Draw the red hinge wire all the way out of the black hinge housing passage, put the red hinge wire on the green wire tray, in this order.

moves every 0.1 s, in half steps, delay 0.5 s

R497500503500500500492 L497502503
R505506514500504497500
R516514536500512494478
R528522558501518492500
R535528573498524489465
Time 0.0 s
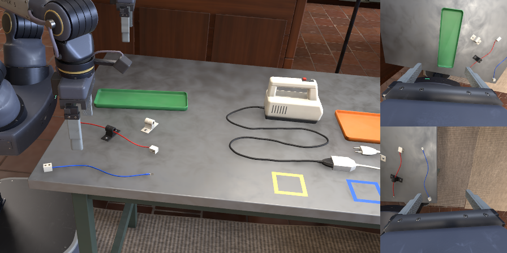C534 R455616416500600500506500400110e389552458 L462607530500600500506500400110e400553578

R539532580498526489500
R542534583499526487475
R542532583498526486500
R542532583497528487487
R540532582497528487500
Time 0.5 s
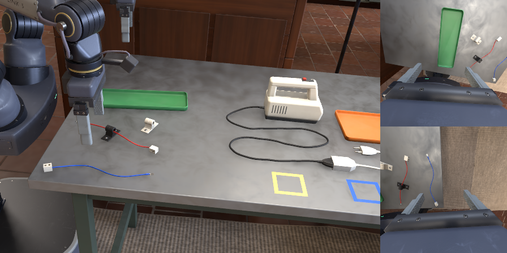C534 R461621427506600499493500400086e387551459 L462607530500600500506500400110e400553578

R540534582497526487492
R539542575498522489500
R541554565498520491500
R536558546498514494500
R525552526
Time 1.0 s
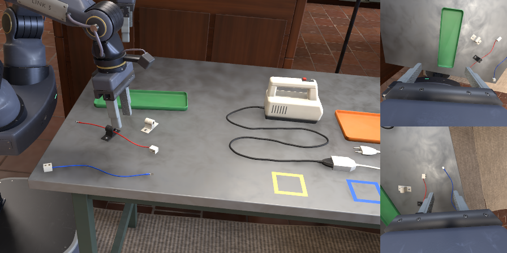C534 R473630449516598494468499405048e389550463 L462607530500600500506500400110e400553578

R513538512
R505520506
R501508504
hold
hold
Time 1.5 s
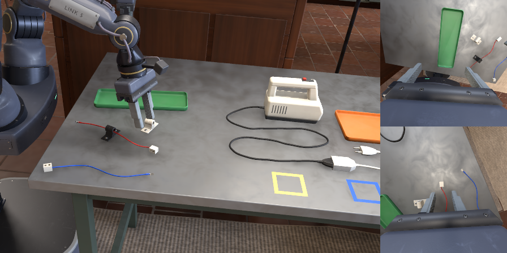C534 R483643463521597489454499411040e400552470 L462607530500600500506500400110e400553578

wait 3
R496500501
hold
hold
R499504501
R503520497
R507538493
